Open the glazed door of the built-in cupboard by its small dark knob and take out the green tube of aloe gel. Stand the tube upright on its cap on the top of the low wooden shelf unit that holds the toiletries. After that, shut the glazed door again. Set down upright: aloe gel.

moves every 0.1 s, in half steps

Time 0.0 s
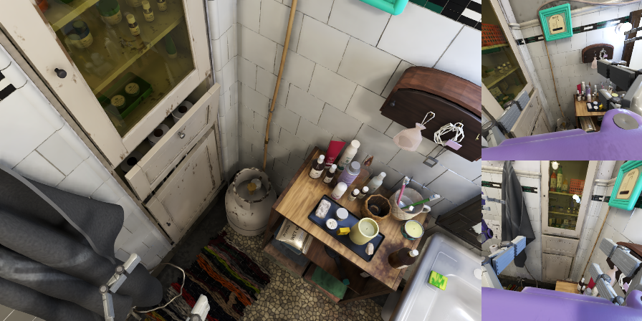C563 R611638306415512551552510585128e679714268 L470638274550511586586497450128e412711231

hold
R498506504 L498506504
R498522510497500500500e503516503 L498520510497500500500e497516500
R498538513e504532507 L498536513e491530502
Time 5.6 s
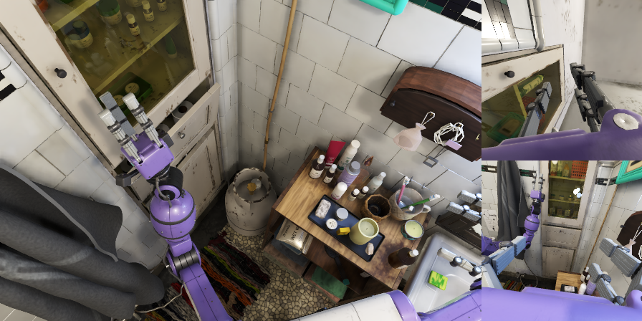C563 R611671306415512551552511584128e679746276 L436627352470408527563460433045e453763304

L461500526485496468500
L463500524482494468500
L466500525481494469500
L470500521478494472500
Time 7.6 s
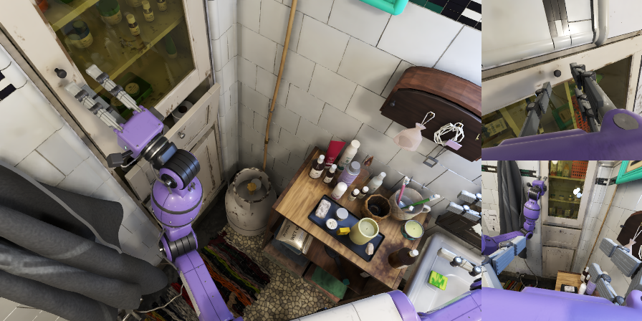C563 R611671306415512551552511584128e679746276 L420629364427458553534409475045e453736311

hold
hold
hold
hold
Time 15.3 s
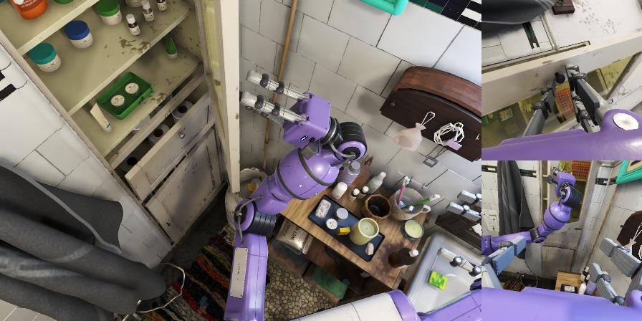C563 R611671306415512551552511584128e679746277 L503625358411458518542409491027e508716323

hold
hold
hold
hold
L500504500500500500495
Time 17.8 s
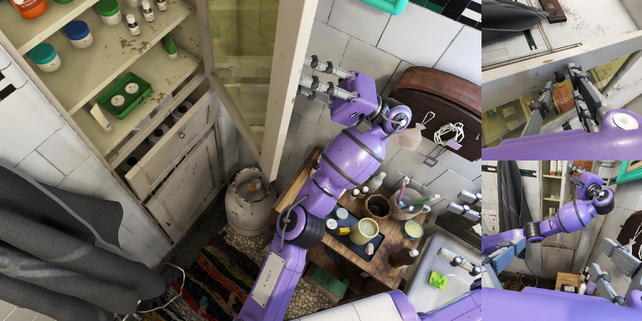C563 R611671306415512551552511584128e679746277 L529625368410458507542409497035e536697312

hold
hold
L503502497
L509504495
L516510491498502501500
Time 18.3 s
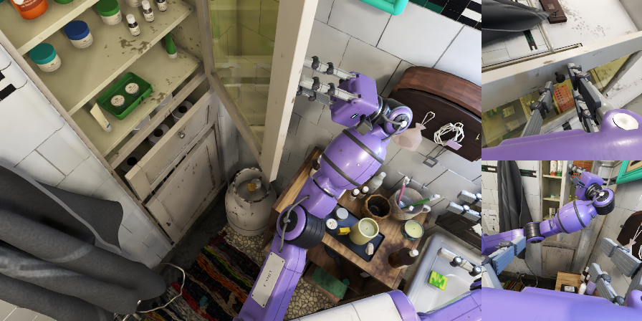C563 R611671306415512551552511584128e679746277 L529626368410458507542409497034e536697312

L524514487498504504500e486520515
L528520484495506507500
L530526482494510511500e475560527
Re500502500 L530532482490518516500e472592529
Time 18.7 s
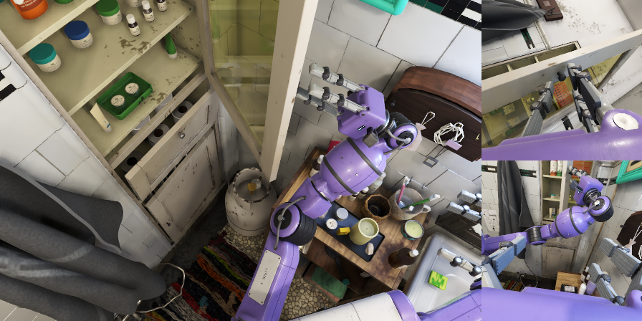C563 R611671306415512551552511584128e680746277 L535630364413453514547412497034e532706316

L527536482487520522500e471604528
L524540482486522523500e467602520
L524540482487522525500
L525540481487522525500
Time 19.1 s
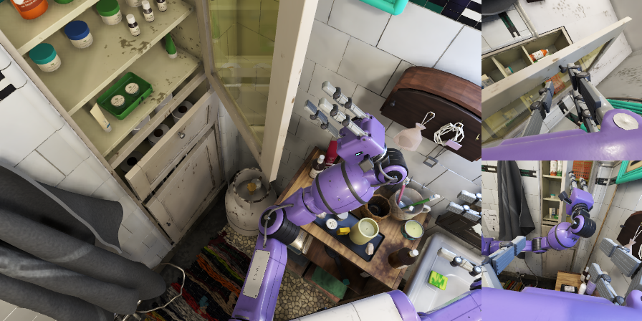C563 R611671306415512551552511585128e679746277 L541638360426442534560420497034e525728321

L531542481487524525500
L538544483486524523500
L545548482486522523500
L554552482483522523500
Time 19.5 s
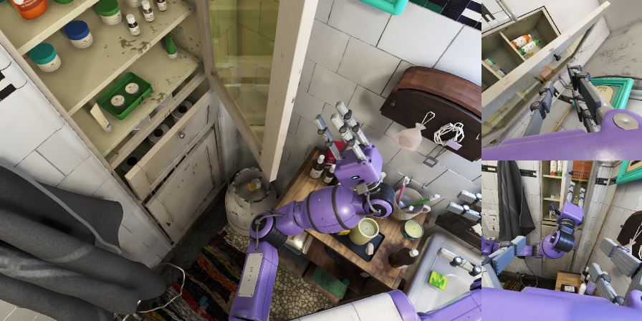C563 R611671306415512551552511585128e679746277 L549648356445436553573432493034e519743321

L561554484483524523503
L565554486483524523500e495542491
L566556485483522523500
L566556485483522523500
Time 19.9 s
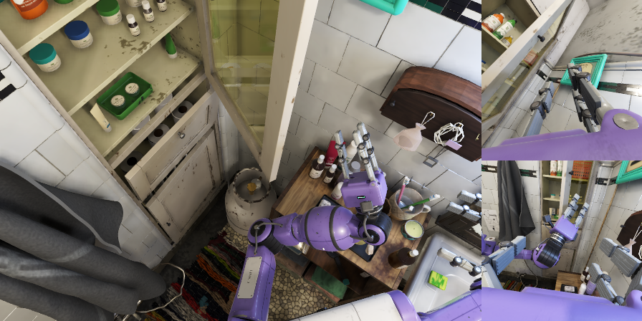C563 R611671306415512551552511584128e679746277 L563660353468436570582445487034e519754318

L566556485482524521500
L566556485482524521500
L565556483483522523504
L566558482481522524500
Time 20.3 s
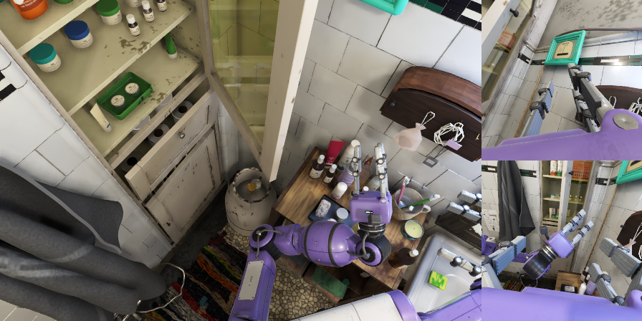C563 R611671306415512551552511584128e679746277 L578673349492443582588457479039e520761315

L568558483481524524500e502518493
L568556483481524524500
L563556485480524523500
L565558483482524521500
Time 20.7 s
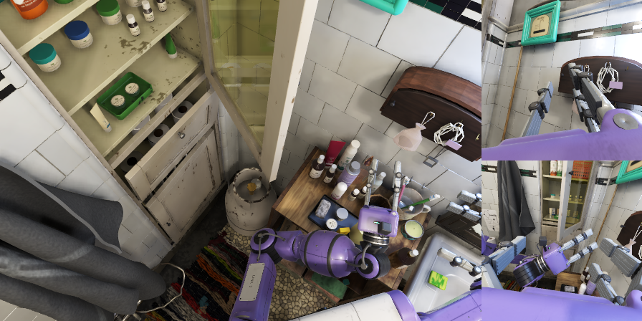C563 R611671306415512551552511584128e679746277 L592685345516456588590469468038e521765313

L565560483483524523500
L561564484481522524500
L555570487478520524500
L546580489477518525500
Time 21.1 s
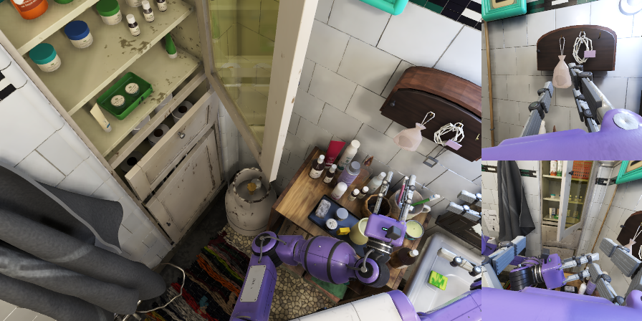C563 R611671306415512551552511584128e679746277 L606700342537474589588480457038e522769312

L539590493478516527500
L530598495480516528500
L526602496478514527500
L524602497477514528500
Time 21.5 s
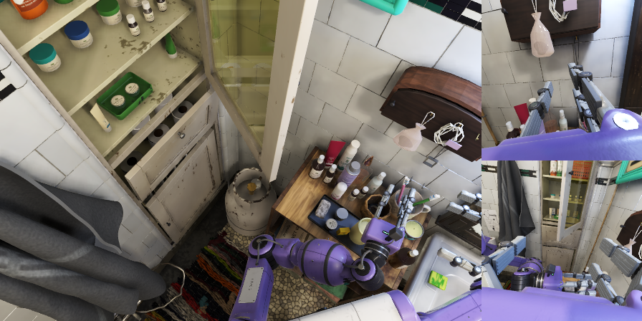C563 R611671306415512551552511584128e680746277 L613721340550497586586490450038e519773310

L526602496477514528500
L529596493480512526500
L535588491484510522500
L544574483489506515500e521514484
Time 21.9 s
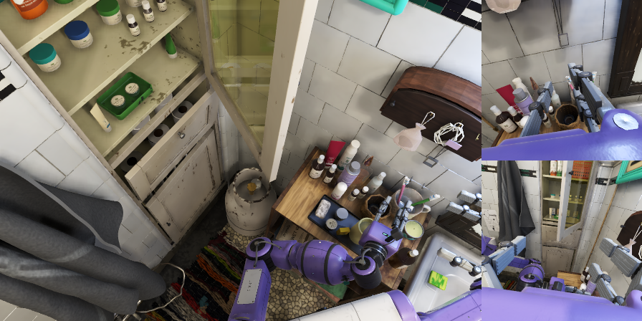C563 R611671306415512551552511584128e680746277 L620742339556519581582499443038e517776309

L550562478492504509500e531516481
L550548478
L544536480
L532524482
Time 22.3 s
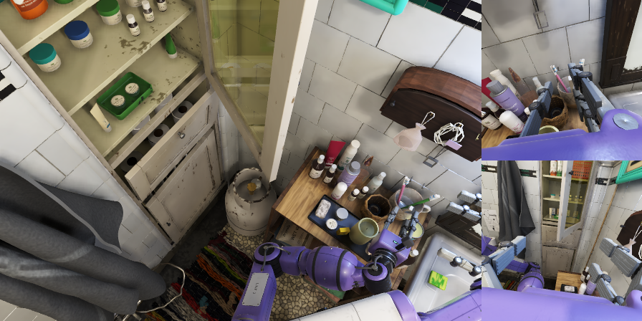C563 R611671306415512551552511584128e679746277 L630753334557524579581500442038e524779305

L519514489
L509506495
L503502500
hold
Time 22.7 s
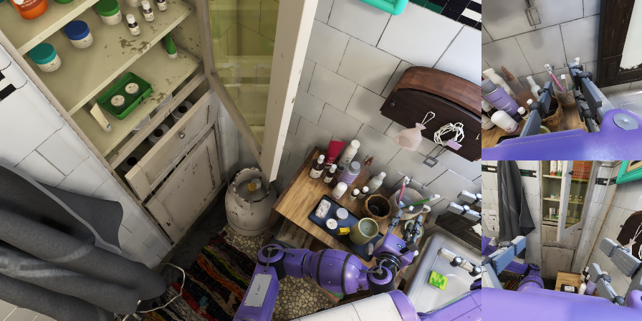C563 R611671306415512551552511584128e679746277 L633755333557524579581500442038e526780304

L500500500
L500500500
L504506505498500501500
L509512511498502501497
L516520518
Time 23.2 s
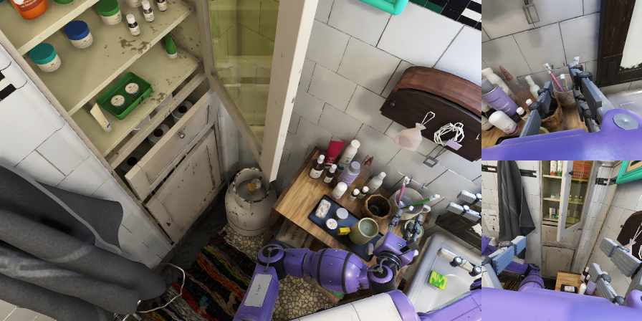C563 R611671306415512551552511584128e679746277 L634756334557525578581500441038e526779304

L519528525500502500495
L524530527
L522528528500502500497
L521522527
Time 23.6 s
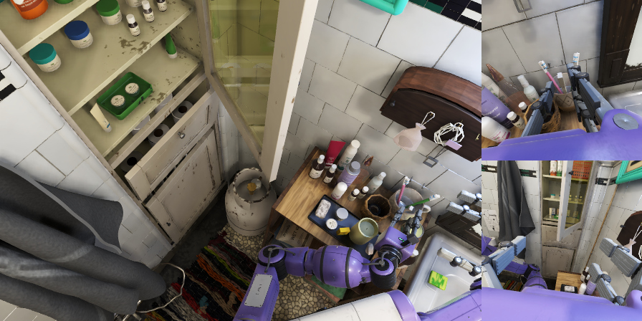C563 R611671306415512551552511584128e679746277 L639762340558525578580500440032e526780303

L518518524
L513512515
L508506509
L504502505
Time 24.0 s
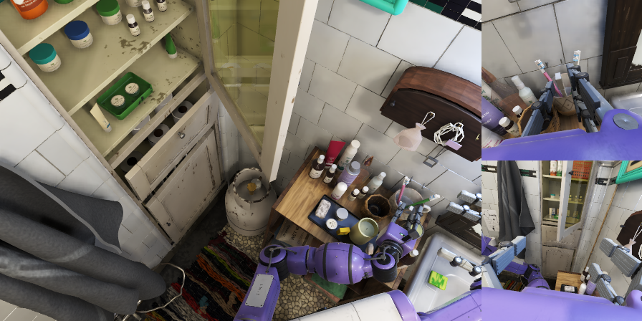C563 R611671306415512551552511584128e679746277 L642765343558525578580500440032e527779303

hold
hold
L500500500500500500468
hold
hold
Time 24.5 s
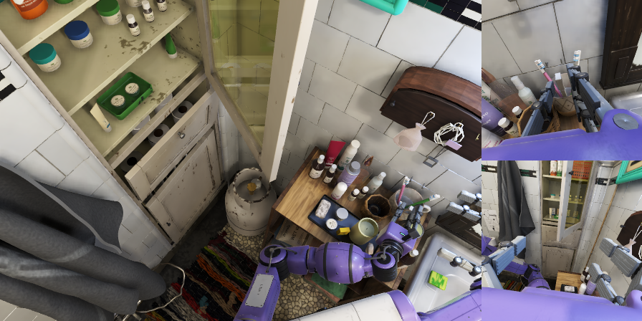C563 R611671306415512551552511584128e679746277 L642765344558525578580500440028e527779303

hold
hold
hold
hold
hold
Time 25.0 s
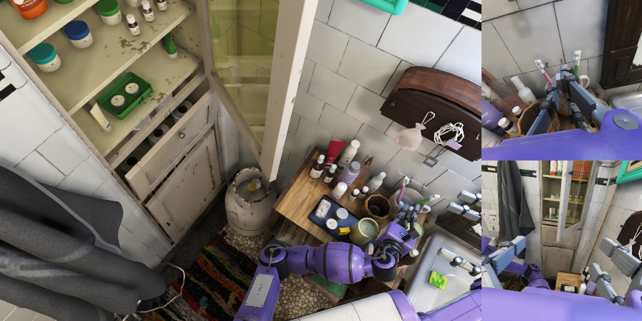C563 R611671306415512551552511584128e679746277 L642765344558525578580500440009e527779303

L499492498
L496484495
L493474492
L492466491
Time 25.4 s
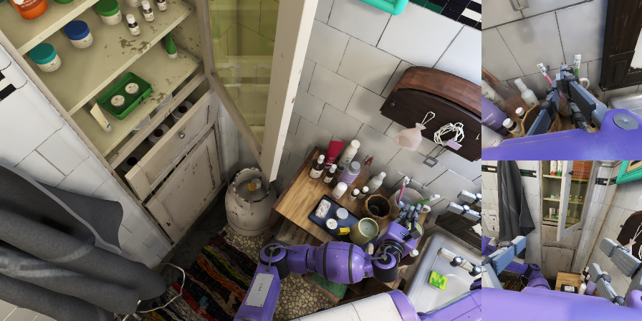C563 R611671306415512551552511584128e679746277 L641761343558525578580500440009e527778304

L492450488
L491436489e514476509
L489422491e518470511
L488416495
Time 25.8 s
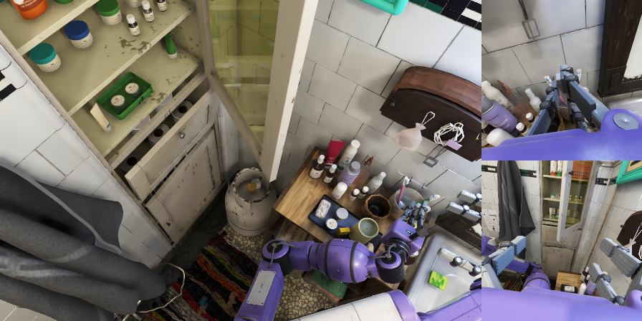C563 R611671306415512551552511585128e679746277 L639746341558525577580500440009e530773306

L480418496500502497500
L472426495502502493500
L457444493506506489500
L443466489508508485500
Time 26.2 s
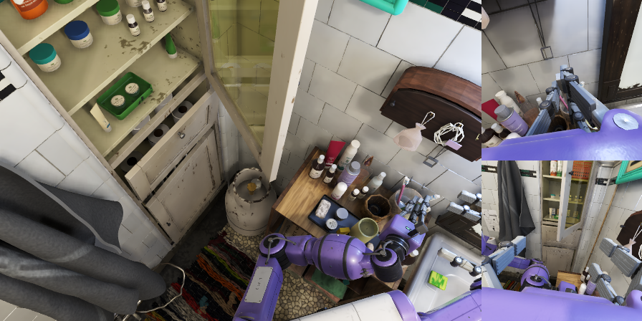C563 R611671306415512551552511585128e679746277 L631732339562519576578497437009e528768310

L426494482511512480500e413560494
L414514477515514474500e387584477
L405528474515516471500e368592461
L404534472515518471500e358590443
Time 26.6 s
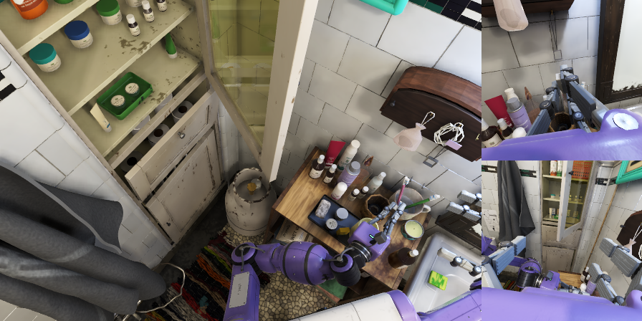C563 R611671306415512551552511585128e679746277 L612735334572499570569490428009e505783306

L403534471515518471500e355584425
L403534471515518471500e359576405
L401532475516514473500
L399530479516510476500
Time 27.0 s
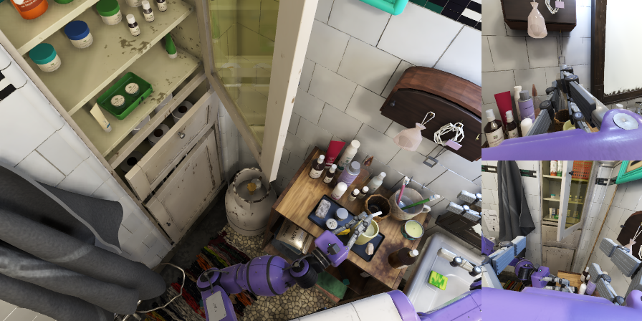C563 R611671306415512551552511585128e679746277 L590741329577477560558485420009e475799287

L400528489516502478500
L401526502515494481500
L400520513515486487500
L399516524513478491500
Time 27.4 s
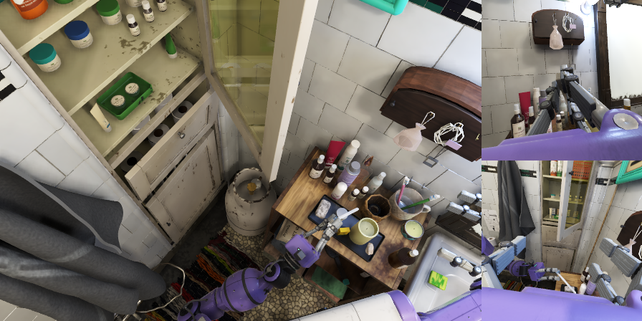C563 R611671306415512551552511585128e679746277 L568746330570462561561487422009e459808262

L396514532513472494500
L397514537513468494500
L397512537513468494500
L397512537512468492500
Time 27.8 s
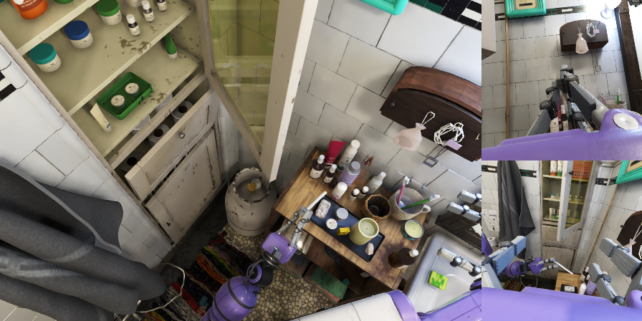C563 R611671306415512551552511585128e679746277 L546748337554453570576492436009e461815241

L395512538512468492500
L395512538512468495500
L398508538510468496500
L399500540509468498500
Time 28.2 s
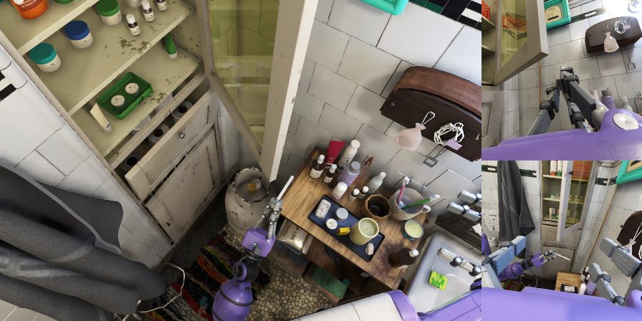C563 R611671306415512551552511584128e679746277 L523749345536445576589494454009e473820228

L402488540506470500500
L404480542504472505500
L406470542501474507500
L411460543498474510500
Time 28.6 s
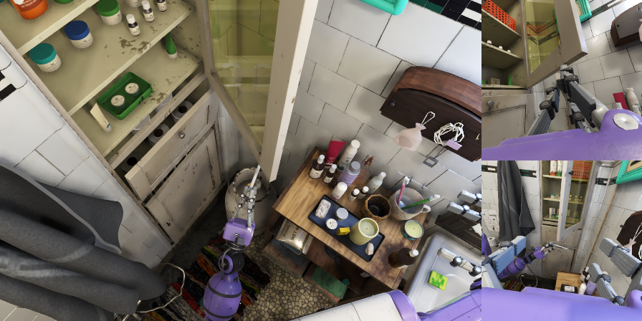C563 R611671306415512551552511584128e679746277 L505744353524444579595498470009e472820233

L419452547495474510500e418466555
L426448552494476511500e418456564
L438444559494480511500e417444572
L446440566492480509500e419434578
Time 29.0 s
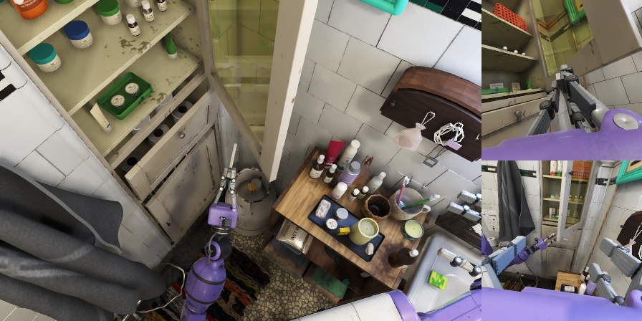C563 R611671306415512551552511584128e679746277 L488731366513449585599506489009e454810246

L453436570492480509500e428426584
L461434574491482508500e434418586
L465434576491484508500e444412585
L466432577489484509500e455410582
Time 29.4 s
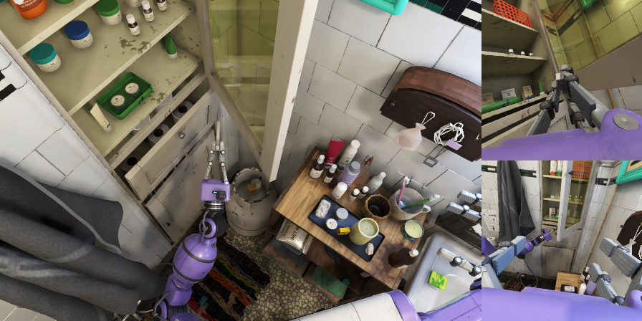C563 R611671306415512551552511584128e679746277 L479717382505455589599512501009e440793265

L466432577489484509500
L466432577489484509500
L465434576491484508500
L465436576490484506500
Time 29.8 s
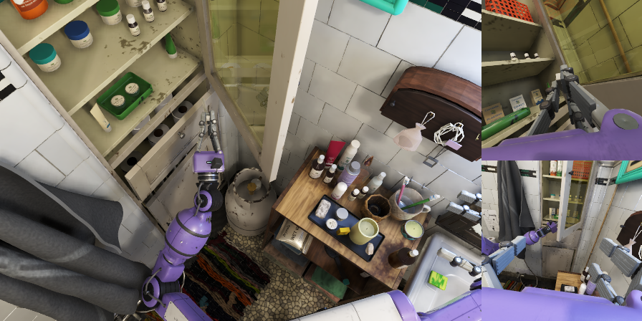C563 R611671306415512551552511584128e679746277 L472702399496460592597519512009e435774281

L468444579490486506500
L469454580492490507500
L472470580494492505500e524456548
L475484578495494504500e529466546
